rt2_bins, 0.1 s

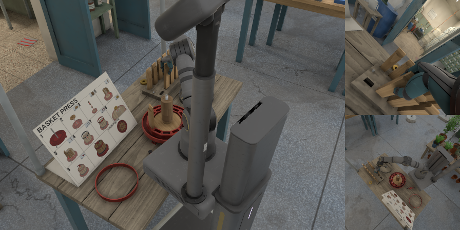R 523 -309 132, 0 0 -100, 98 20 0, 10, tips 13 26 104, 18 48 105, 3 49 106. Base. Camera -400 620 1108, 49 -52 -70, -73 -69 0

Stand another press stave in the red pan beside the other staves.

0 125 139 133 127 126 103 255 128 128 128 128 128 128 128 128 128 128 128 128
